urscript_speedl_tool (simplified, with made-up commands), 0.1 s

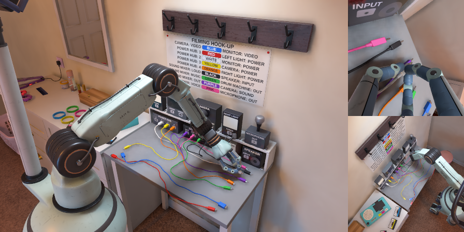R 253 816 902, 61 70 -37, -15 -36 -92, 4, tips 0 -12 146, 4 3 143, -9 10 146. Base. Camera 863, -2 51 86, 100 4 0

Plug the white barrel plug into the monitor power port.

speedl(in_tool([0.000, -0.002, -0.003, 0.00, 0.00, 0.00]), a=5)
rq_move(255)
set_thumb([0.000, 0.000, 0.000])
set_index([0.000, 0.000, 0.000])
set_middle([0.000, 0.000, 0.000])
set_base([0.000, 0.000, 0.00])
